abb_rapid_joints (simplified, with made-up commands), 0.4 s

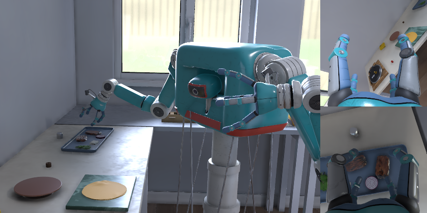R joints -4 34 49 91 26 -80 136, 296 -752 102, 39 -38 -84, -92 -10 -38, 90, tips 0 -52 124, 51 0 123, 0 51 123, -52 0 123. L joints -9 33 52 140 -72 78 -121, 302 359 397, 70 -70 -15, -71 -69 -11, 126, tips 0 73 123, 73 0 123, 0 -73 123, -73 0 123. Torso joints 525. Base. Camera 876 1075 569, -47 -86 -21, -88 48 2
T_ROB_R: MoveAbsJ [-3.6,33.6,48.6,90.9,26.2,-79.6,136.0], v10, fine, tool0;
T_ROB_R: g_MoveTo 89.7;
T_ROB_R: Set_thumb [0.0,-51.8,123.6];
T_ROB_R: Set_index [51.1,0.0,123.4];
T_ROB_R: Set_middle [0.0,51.3,123.3];
T_ROB_R: Set_ring [-51.5,0.0,123.1];
T_ROB_L: MoveAbsJ [-9.0,32.5,52.5,139.7,-72.2,77.6,-121.1], v10, fine, tool0;
T_ROB_L: g_MoveTo 126.1;
T_ROB_L: Set_thumb [0.0,72.7,123.1];
T_ROB_L: Set_index [72.8,0.0,123.1];
T_ROB_L: Set_middle [0.0,-72.8,123.1];
T_ROB_L: Set_ring [-72.8,0.0,123.1];
Set_torso [525.2];
Set_base [0.0,0.0,0.0];

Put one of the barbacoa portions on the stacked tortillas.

T_ROB_R: MoveAbsJ [-0.8,34.6,49.6,79.4,21.8,-72.2,137.3], v150, fine, tool0;
T_ROB_R: g_MoveTo 90.1;
T_ROB_R: Set_thumb [0.0,-52.0,123.6];
T_ROB_R: Set_index [51.5,0.0,123.4];
T_ROB_R: Set_middle [0.0,51.6,123.3];
T_ROB_R: Set_ring [-51.5,0.0,123.0];
Set_base [-0.1,0.0,0.0];
